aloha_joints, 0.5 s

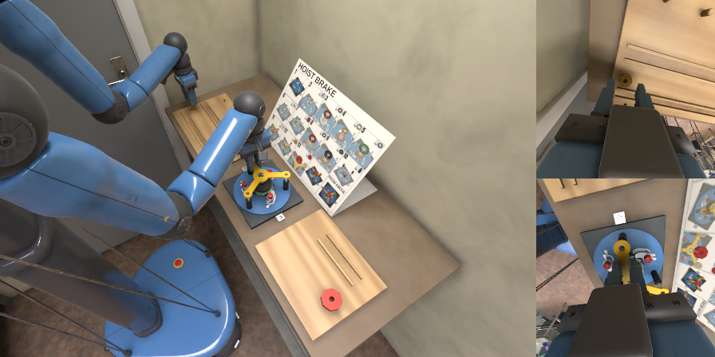R joints -29 12 94 0 -107 -62, 455 -11 101, 0 0 -100, 100 0 0, 17. L joints 33 8 93 0 -100 -29, 418 438 60, 0 0 -100, 8 -100 0, 38. Torso joints 803. Base. Camera 210 -524 790, 30 52 -80, 86 -51 -1
[0.583, 0.136, 1.616, 0.001, -1.752, -0.506, 0.41, -0.498, 0.211, 1.649, 0.002, -1.860, -1.077, 0.19, 0.803, 0.000, 0.000, 0.000]

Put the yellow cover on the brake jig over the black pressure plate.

[0.583, 0.137, 1.615, 0.001, -1.752, -0.506, 0.41, -0.501, 0.204, 1.602, 0.000, -1.807, -1.075, 0.10, 0.803, 0.000, 0.000, 0.000]
